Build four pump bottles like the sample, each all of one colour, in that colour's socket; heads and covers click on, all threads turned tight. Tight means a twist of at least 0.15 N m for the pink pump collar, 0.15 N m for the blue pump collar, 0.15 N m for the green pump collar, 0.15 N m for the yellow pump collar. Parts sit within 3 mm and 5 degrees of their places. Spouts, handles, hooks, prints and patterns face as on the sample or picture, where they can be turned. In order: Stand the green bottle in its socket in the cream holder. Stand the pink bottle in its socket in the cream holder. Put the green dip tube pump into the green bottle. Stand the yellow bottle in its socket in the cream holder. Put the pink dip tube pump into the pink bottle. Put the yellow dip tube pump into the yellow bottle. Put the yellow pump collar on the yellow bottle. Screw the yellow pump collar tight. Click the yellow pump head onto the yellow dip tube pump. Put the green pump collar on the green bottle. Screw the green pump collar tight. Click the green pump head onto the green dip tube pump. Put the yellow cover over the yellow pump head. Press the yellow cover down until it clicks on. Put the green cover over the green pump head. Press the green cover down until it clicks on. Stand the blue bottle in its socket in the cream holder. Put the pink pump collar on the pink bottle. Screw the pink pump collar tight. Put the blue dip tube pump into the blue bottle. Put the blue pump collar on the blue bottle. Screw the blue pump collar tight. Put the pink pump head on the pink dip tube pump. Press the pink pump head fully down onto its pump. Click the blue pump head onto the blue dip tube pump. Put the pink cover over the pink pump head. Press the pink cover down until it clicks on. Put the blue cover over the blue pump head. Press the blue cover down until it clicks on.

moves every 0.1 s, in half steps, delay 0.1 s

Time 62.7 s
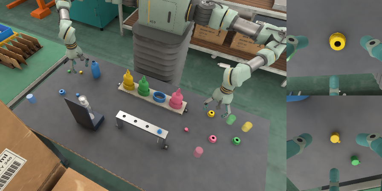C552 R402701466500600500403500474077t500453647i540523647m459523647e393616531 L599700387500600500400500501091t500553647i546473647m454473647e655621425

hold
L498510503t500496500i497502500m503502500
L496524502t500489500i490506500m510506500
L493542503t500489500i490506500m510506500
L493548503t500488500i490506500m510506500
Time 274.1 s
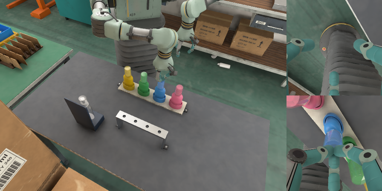C552 R525671412500600500400500503000t500491644i506503644m494503644e458608433 L557665461500600500445500416070t500543647i537479647m463478647e614587497

Rt500510495i486492491m514492491
Rt500516491i479488485m521488485
Rt500513492i482490487m518490487
Rt500512493i483491488m517491488
R498488503t500506496i490495492m510495492
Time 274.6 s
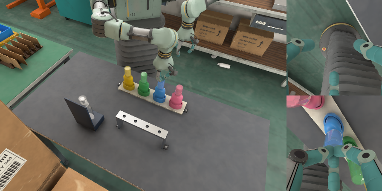C552 R526671412500600500400500503000t500493644i505502644m495502644e458608433 L557665461500600500446500416070t500543647i537479647m463478647e615587497

R498476503t500487501i509506500m491506500
R489456505t500471503i527516503m473516503
R480440508t500469503i530518504m469518504
R454434516t500478501i523514502
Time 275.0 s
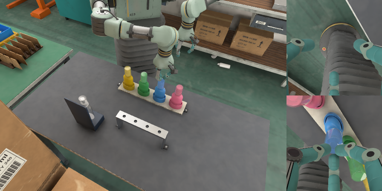C552 R526667412500600500400500503019t500479645i514508644m486508644e458606433 L557665461500600500446500416070t500543647i537479647m463478647e615587497

R427440526m489507500
R409452530
R412462530
R431470524
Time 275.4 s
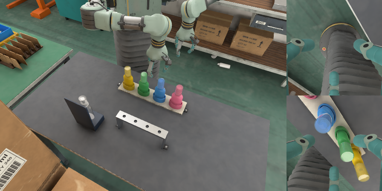C552 R516657415500600499400500503068t500458647i537521646m463521647e447599433 L557665461499600500445500416070t500543647i537479647m463478647e615587497

R453480518
R472488512
hold
hold
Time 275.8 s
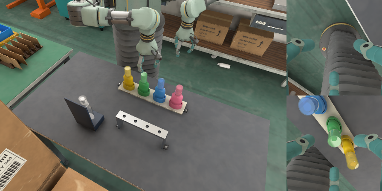C552 R506654418500600500400500503069t500457646i537522646m463522647e437597434 L557665461500600500446500416070t500543647i537479647m463478647e615587497

hold
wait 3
R500498503
hold
hold
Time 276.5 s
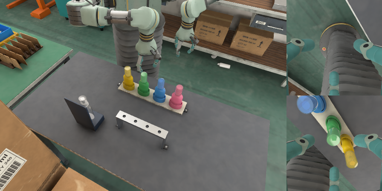C552 R505653418500600500400500503069t500457646i537522646m463522647e437596434 L557665461500600500446500416070t500543647i537479647m463478647e615587497

hold
hold
hold
hold
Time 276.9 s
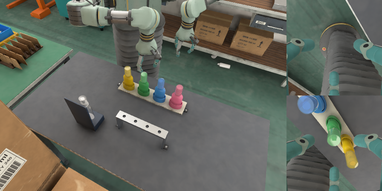C552 R506654418500600500400500503069t500457646i537522646m463522647e437596434 L557665461500600500445500416070t500543647i537479647m463478647e615587497

hold
hold
hold
hold
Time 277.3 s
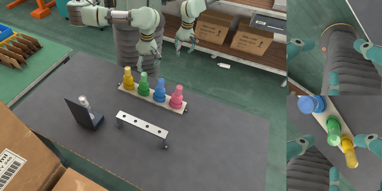C552 R506654418500600500400500503069t500457646i537522646m463522647e437596434 L557665461500600500445500416070t500543647i537479647m463478647e615587497

done
